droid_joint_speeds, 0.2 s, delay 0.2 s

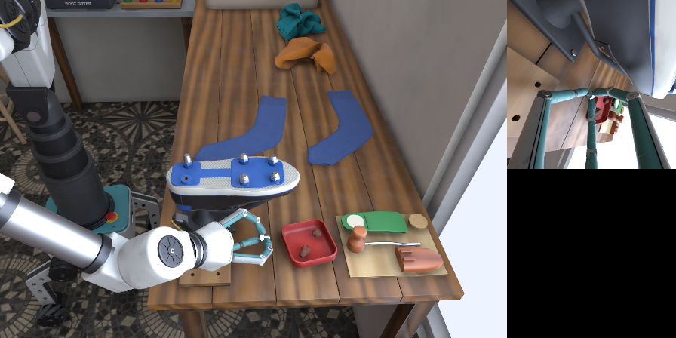R joints 24 104 -69 99 21 31 83, 508 -535 37, 66 44 -60, 72 -17 67, 12, tips 0 -14 199, 8 5 198, -11 7 198. Torso joints 274. Base. Camera 384 -1011 710, 16 70 -70, 98 -21 1

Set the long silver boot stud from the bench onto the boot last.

[-0.46, 0.03, 0.69, -0.27, -1.17, 0.12, -0.42, 1.00, 0.000, 0.005, -0.004, 0.000, 0.000, 0.000, 0.000, 0.000, 0.000, 0.000, 0.000, 0.000, 0.00]
